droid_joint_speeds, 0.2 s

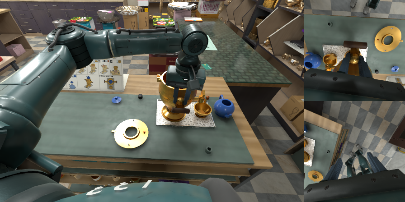R joints 135 70 -113 124 113 -98 88, 335 -288 312, -1 0 -100, -57 -82 0, 72. L joints 92 26 -88 94 91 -93 -102, 471 80 204, 1 1 -100, -18 98 1, 25. Torso joints 482. Base. Head 23 44. Camera 105 33 544, 66 28 -70, 39 -92 0

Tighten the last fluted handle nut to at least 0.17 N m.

[0.00, 0.00, 0.00, 0.00, 0.00, 0.00, 0.00, 0.35, 0.00, 0.00, 0.00, 0.00, 0.00, 0.00, -0.06, 0.83, 0.000, 0.000, 0.000, 0.00, 0.00, 0.00]
